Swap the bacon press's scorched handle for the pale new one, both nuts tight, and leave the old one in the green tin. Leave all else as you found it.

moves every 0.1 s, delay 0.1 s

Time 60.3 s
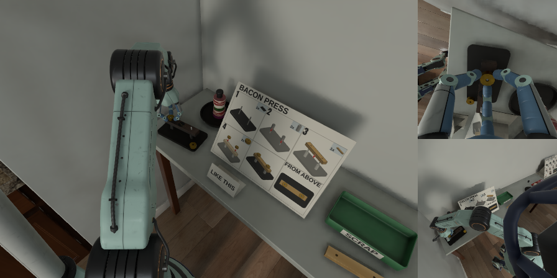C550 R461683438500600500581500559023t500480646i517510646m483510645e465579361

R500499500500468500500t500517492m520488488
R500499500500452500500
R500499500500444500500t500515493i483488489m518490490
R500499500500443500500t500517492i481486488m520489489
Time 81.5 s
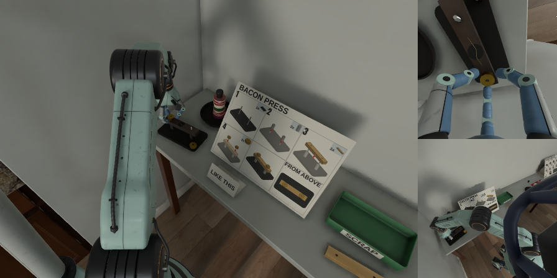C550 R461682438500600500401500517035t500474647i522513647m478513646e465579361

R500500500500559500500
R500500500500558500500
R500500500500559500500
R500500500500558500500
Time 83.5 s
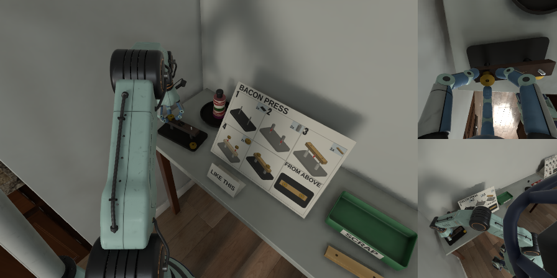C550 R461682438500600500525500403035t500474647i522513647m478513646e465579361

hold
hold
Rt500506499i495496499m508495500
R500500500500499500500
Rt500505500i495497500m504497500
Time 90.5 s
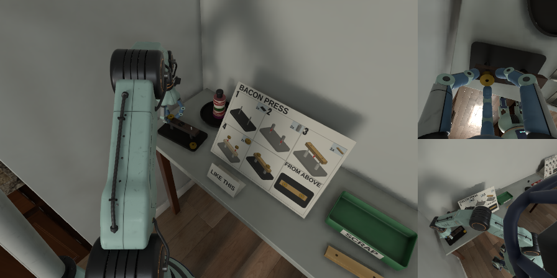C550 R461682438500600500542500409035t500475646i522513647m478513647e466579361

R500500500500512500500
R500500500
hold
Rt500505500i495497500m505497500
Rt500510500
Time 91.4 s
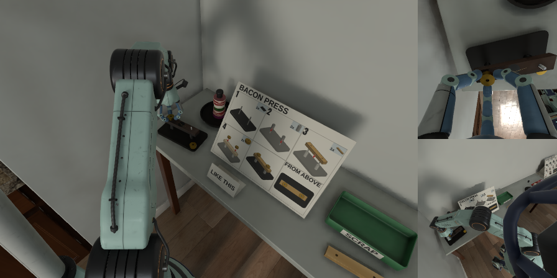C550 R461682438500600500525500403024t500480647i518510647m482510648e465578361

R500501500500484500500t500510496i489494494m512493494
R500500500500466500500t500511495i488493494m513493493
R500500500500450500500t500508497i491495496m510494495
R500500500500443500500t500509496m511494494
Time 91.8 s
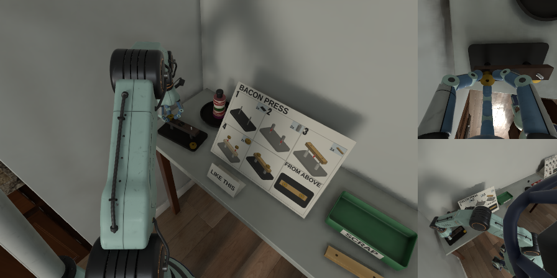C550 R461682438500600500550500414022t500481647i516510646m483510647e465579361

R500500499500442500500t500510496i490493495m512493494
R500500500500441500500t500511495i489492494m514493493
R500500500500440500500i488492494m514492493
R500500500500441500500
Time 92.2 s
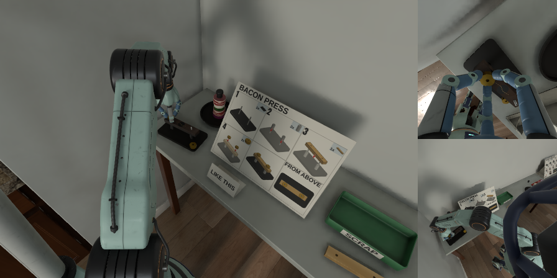C550 R461682438500600500599500483022t500482646i516509646m483510647e465579361

R501500500500442500500
R501500500500441500500
R500500500500442500500
R500500500500441500500
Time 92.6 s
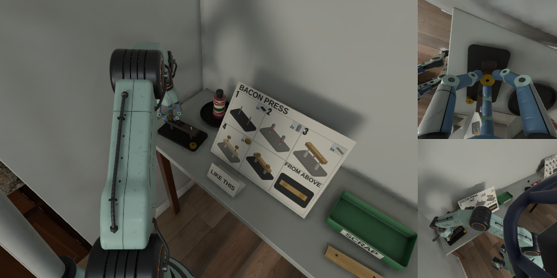C550 R461682438500600500575500567022t500482646i516509646m483510647e465578361

R500500500500441500500
R500499500500442499500
R500499500500441499500
R500500500500440500500
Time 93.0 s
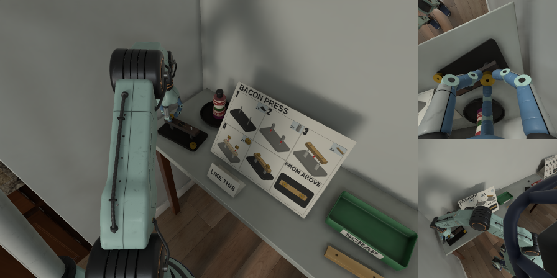C550 R461682438500600500484500599022t500482646i516509646m483510647e465578361

R500500501499442500500
R500500501499442500500
R500500500500441500500
R500500500500440500500
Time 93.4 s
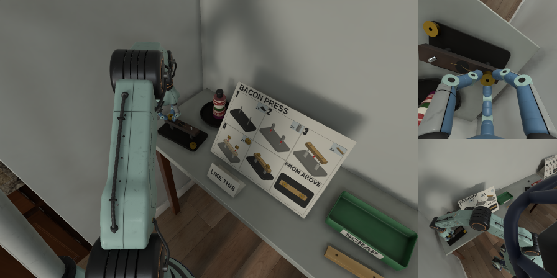C550 R461682438500600499420500559022t500482646i516509646m483510647e465579361

R500500500500440500500
R500500500500442500500
R500500500500441500500
R500500500500441500500
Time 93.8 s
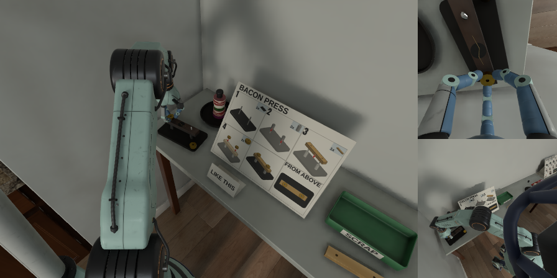C550 R461682438500600500407500464022t500482646i516509646m483510647e465579361

R500500500500441500500
R500500500500441500500
R500500500500445500500
R500500500500465500500
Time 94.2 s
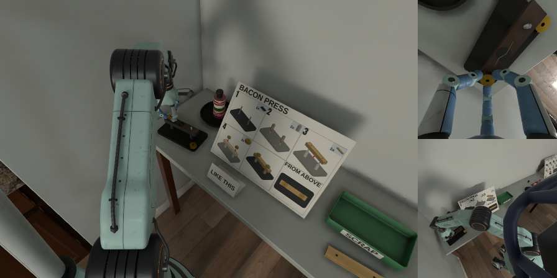C550 R461682438500600500459500409022t500482646i516509646m483510647e465579361

R500500500500488500500
Rt500510496i490493495m512493494
Rt500508496i493495496m510494495
Rt500506497i494496497m508496496
R500500500500501500500t500502499i498499499m503498499
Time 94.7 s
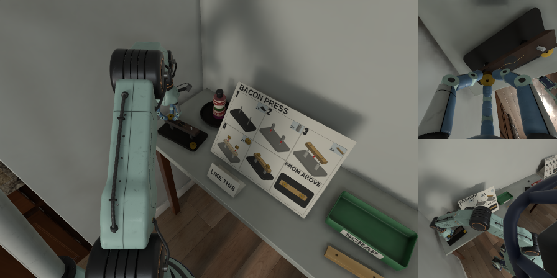C550 R461682438500600500489500401023t500481646i517509646m483510647e465579361

R500500500500503500500t500499500i501500500m499500500
R500500500500509500500t500497500i502501500m497501500
R500500500500518500500t500495500i504502500m496502500
R500500500500535500500t500494500i504503500m496503500
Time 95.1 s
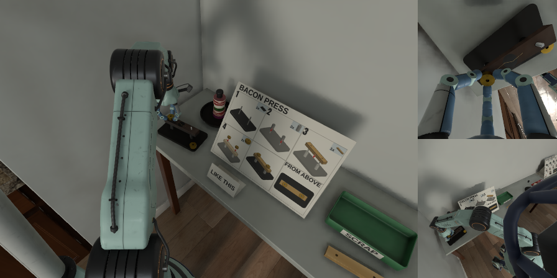C550 R461682438500600500474500403028t500478646i519510646m480511647e465579361

R500500500500550500500t500496500m498502500
R500500500500557500500
R500500500500559500500
R500500500500560500500
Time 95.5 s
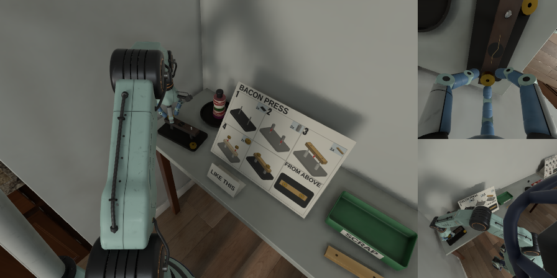C550 R461682438500600500418500443035t500474646i522513647m478513647e465579361

R500500500500558500500
R500500500500558500500
R500500500500558500500
R500500500500559500500
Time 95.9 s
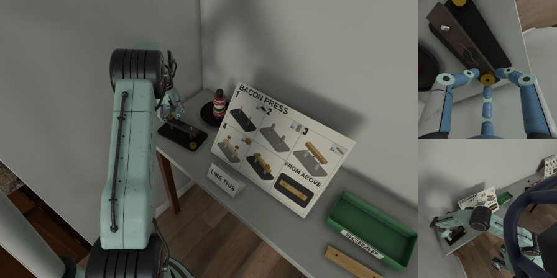C550 R461682438500600500404500528035t500474646i522513647m478513647e465578361

R500500500500559500500
R500500500500558500500
R500500500500559500500
R500500500500559500500
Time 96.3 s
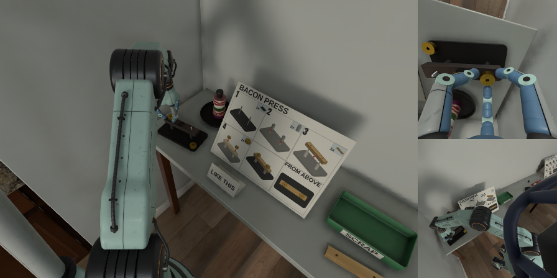C550 R461682438500600500461500592035t500474646i522513647m478513647e465579361

R500500500500558500500
R500500500501559500500
R500500500501559500500
R500500500500558500500
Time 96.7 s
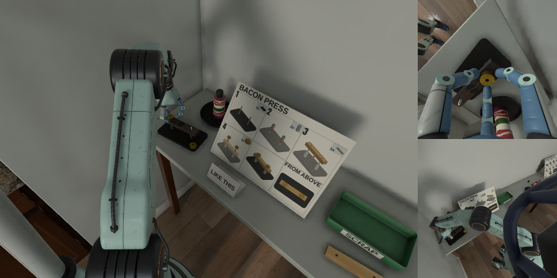C550 R461682438500600500557500582035t500474646i522513647m478513647e465578361

R500500500500558500500
R500500500500559500500
R500500500501559500500
R500500500501559500500
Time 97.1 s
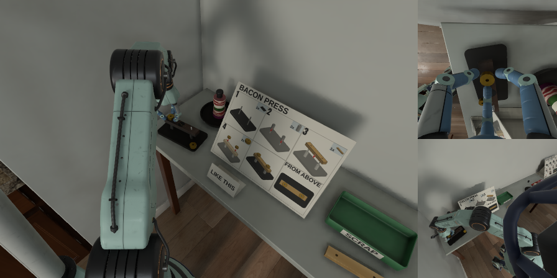C550 R461682438500600500600500507035t500474646i522513647m478513647e465579361

R500500500500558500500
R500500500500559500500
R500500500500558500500
R500500500500558500500
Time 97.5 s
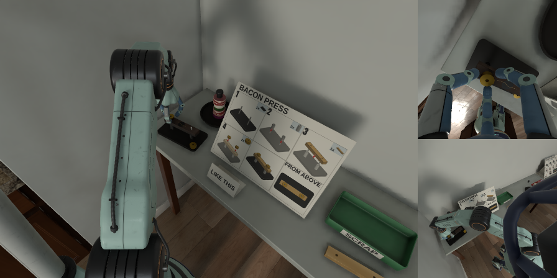C550 R461682438500600500568500427035t500474646i522513647m478513647e465579361

R500500500500554500500
R500500500500533500500
R500500500500512500500
hold
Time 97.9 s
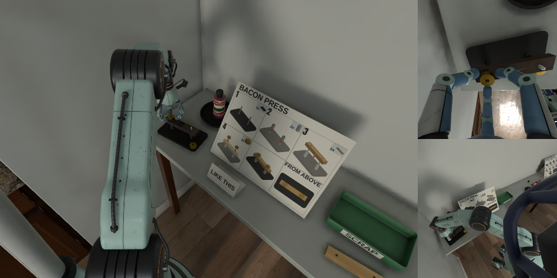C550 R461682438500600500523500403035t500474646i522513647m478513647e465579361

hold
R500500500500499500500t500506500i495497500m505497500
Rt500510500i491495500
R500500500500498500500t500505500i496498500
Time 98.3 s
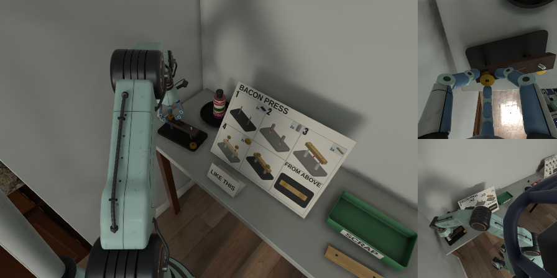C550 R461682438500600500523500403027t500479647i519511647m481511647e465579361

R500500500500497500500t500502500i495497500m505497500
R500500499500493500500t500503499i497498499m503498499
R500500499500484500500t500507497i491494496m508495496
R500500500500466500500t500510496i489493494m510495494
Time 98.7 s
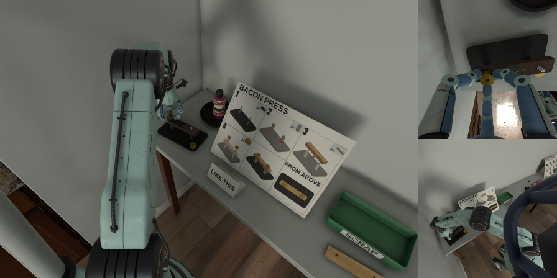C550 R461681438500600500532500405024t500480647i517510647m482510647e466579361

R499500500500450500500
R499500500500443500500m511496495
R500500500500441500500t500510496i489492494m512495495
R500499499500442500500t500511495i487491493m513494494
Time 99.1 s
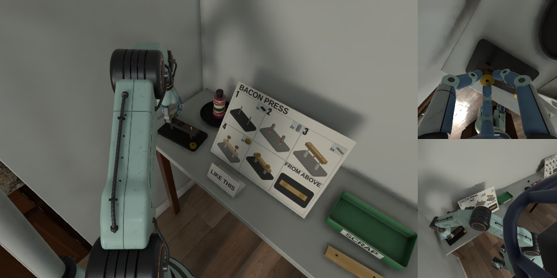C550 R461682438500600500593500462022t500481647i516510647m483509646e465579361

R500499499500441500500i487491492m514493493
R500500500500441500500
R500499500500441500500i486491492m514494493
R500499500500441500500
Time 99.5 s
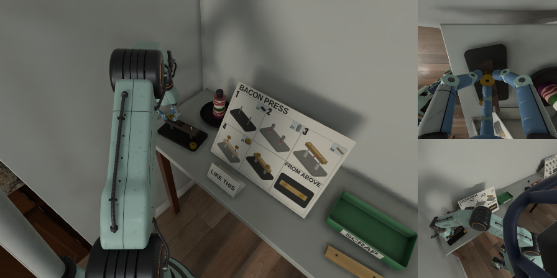C550 R461682438500600500592500539022t500481646i516510646m483509646e465578361

R501500500499442500500
R501500500499441500500
R500500500500441500500
R500500500500442500500
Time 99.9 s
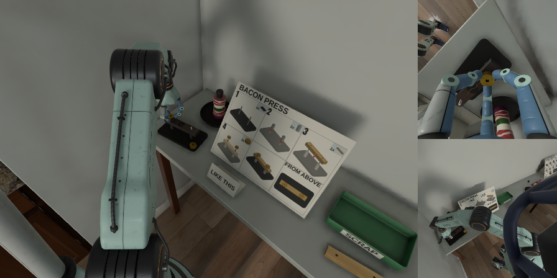C550 R461681438500600500517500599022t500481646i517509646m484510646e465578361

R500500500500442500500
R500500500500441500500
R500499500500441500500
R500499500500441500500
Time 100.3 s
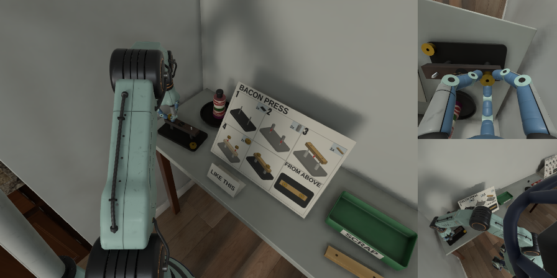C550 R461681438500600500434500575022t500481646i517509646m483510646e465578361

R500500500500441500500
R500500500500441500500
R500500500500441499500
R500500500500441499500
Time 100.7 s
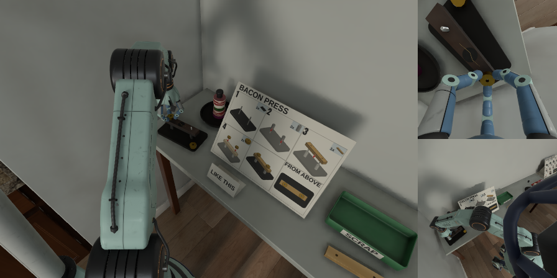C550 R461681438500600500400500507022t500481646i517509646m483510646e466578361

R500500500500441500500
R500499500500441500500
R500499500500441500500
R500500500500442500500
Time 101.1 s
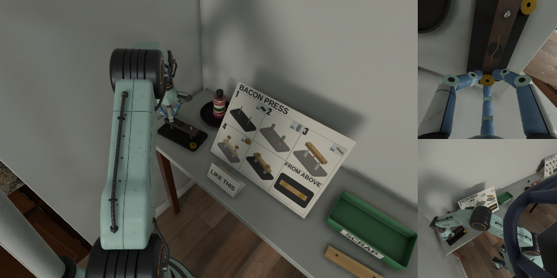C550 R461681438500600500432500426022t500481646i517509646m483510646e465578361

R500500500500446500500
R500500500500466500500
R500500500500487500500
hold
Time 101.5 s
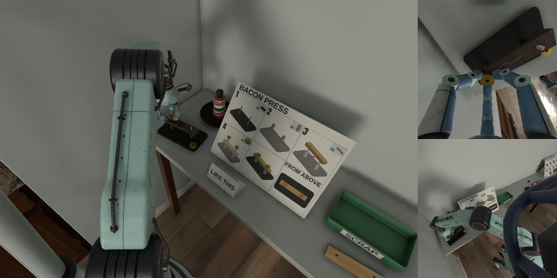C550 R461681438500600500490500401022t500481646i517509646m483510646e465578361

hold
R500499500500502500500t500508497i490493495m510495496
R500499500500504500500t500503499i496498499m503498499
R500500500500509500500t500499500i501501500m499501500
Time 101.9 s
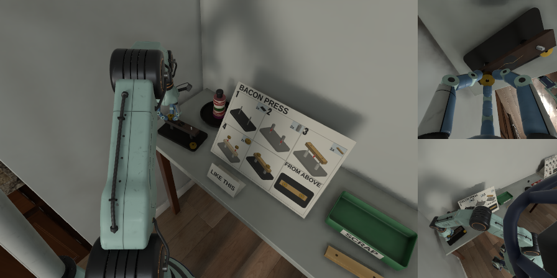C550 R461681438500600500487500401023t500481647i517510647m483510647e465578361

R500500500500517500500t500497500i503502500m497502500
R500500500500529500500t500495500i504502500m496502500
R500500500500540500500t500494500i504502500m496502500
R500500500500544500500t500496500
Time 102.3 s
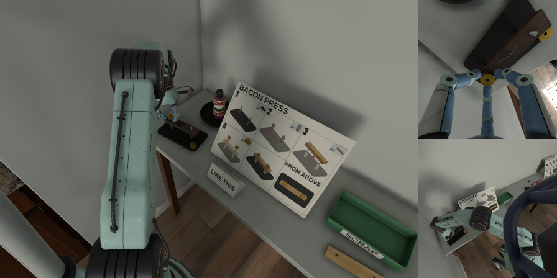C550 R461681438500600500455500411030t500477647i520512647m480512647e465578361

R500500500500546500500
R500500500500546500500
R500500500500546500500
R500500500500546500500
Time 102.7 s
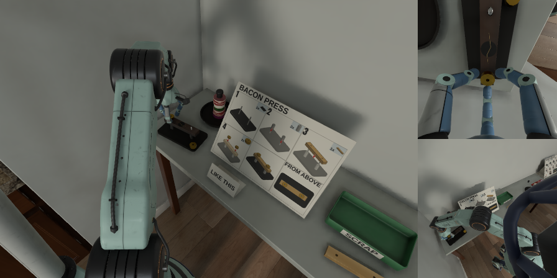C550 R461681438500600500408500460035t500474647i522513647m478513647e465578361

R500500500500542500500
R500500500500527500500
hold
hold
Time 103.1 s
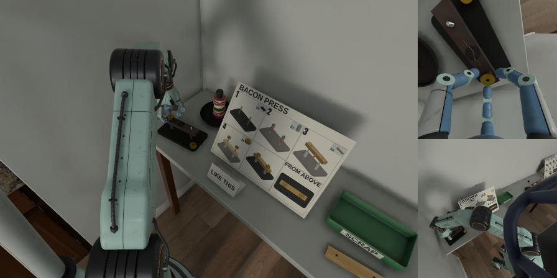C550 R461681438500600500400500509035t500474647i522513647m478513647e465578361

hold
Rt500505500i495497500m505497500
R500500500500499500500
Rt500505500i495497500
R500500500500498500500t500505500i494497500m505497500
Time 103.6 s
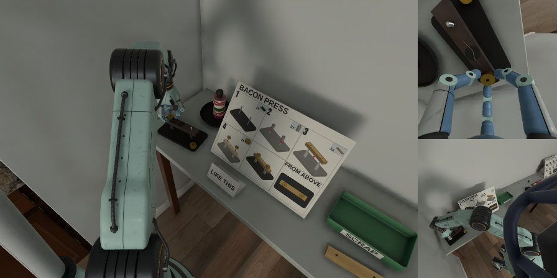C550 R461681438500600500400500508027t500478647i519511647m481511647e465578361

R500500500500492500500t500505500i499499500m505497500
R500500500500484500500t500503499i495497498m504497498
R500501500500471500500t500507496i490494494m509495494
R500501500500460500500t500509495i486492492m512493493
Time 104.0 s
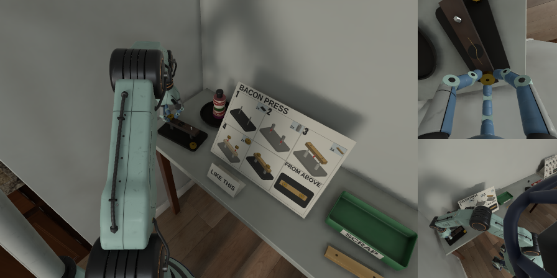C550 R461681438500600500402500483023t500480647i517510647m483510647e465578361

R500500500500455500500t500510495i486492492m513493493
R500500500500454500500t500510495i486491492
R500499500500454500500i487491493m513493493
R500499500500453500500
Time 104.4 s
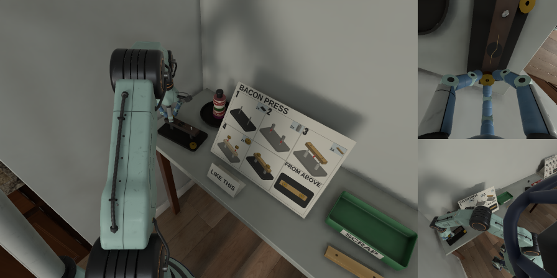C550 R461681438500600500435500424022t500481646i516510646m484509646e466578361

R500499500500453500500
R500499500500456500500
R500499500500474500500
R500498500500491500500
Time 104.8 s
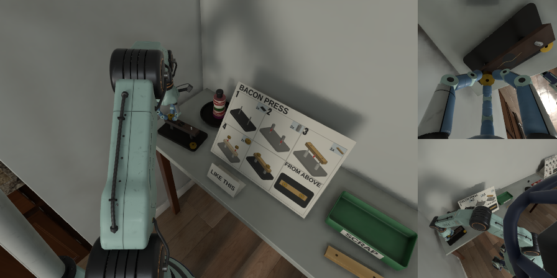C550 R461681438500600500488500401022t500481646i517509646m484509646e466578361

hold
hold
hold
R500493500500505500500
R499485500500513500500
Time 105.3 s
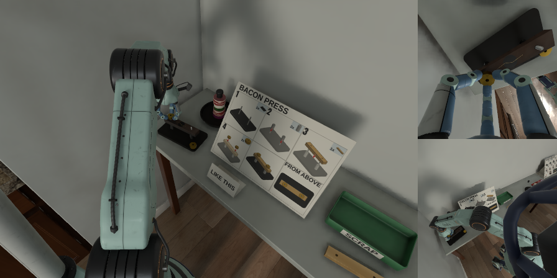C550 R461680438500600500488500401022t500481646i517509646m484509646e466578360

R496483499500530499500
R492487497500546499500
R487493496500554500500
R484498495500555500500
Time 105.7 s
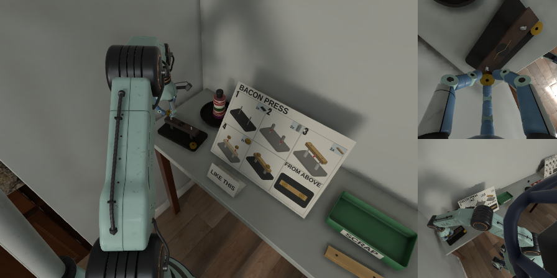C550 R459675437500600500449500414022t500481646i517509646m484509646e464575359

R483502495500556500500
R483505495500557500500
R486509495500557500500
R489513496500553500500i487491493m513494494
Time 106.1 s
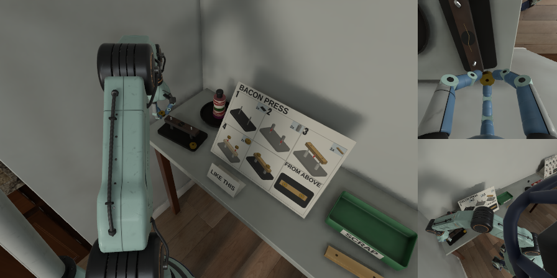C550 R452675435500600500402500482022t500481646i517509646m484509646e461574358

R493516498500542500500
R497519499500528500500
R499525500500514501500
R500530500500504501500
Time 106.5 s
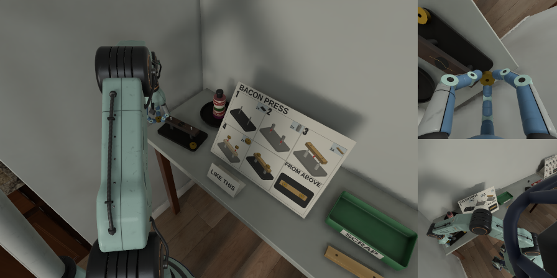C550 R449682434501600500410501544022t500481646i517509646m484509646e459576359

R500528500
R500522499
R500514499
R501506500
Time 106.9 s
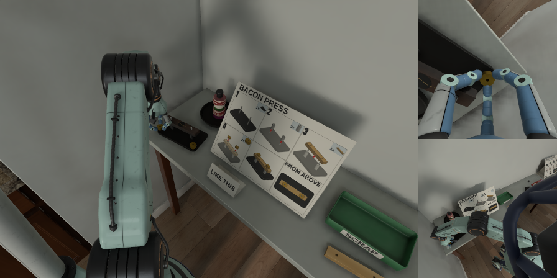C550 R449695434500600499412500547022t500481646i517509646m484509646e459583363

hold
R500500500
hold
hold
R500500500500501500500t500508497i490493495m509495496
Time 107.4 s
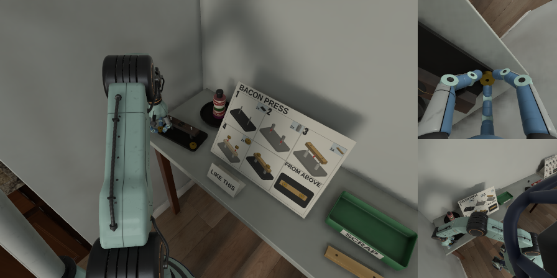C550 R449695434500600499412500547022t500481646i517509646m484509646e459583363

Rt500503499i496498499m503498499
Rt500499500i501500500m499501500
R500498500t500497500i503501500m497502500
R500491500t500495500i504502500m496502500
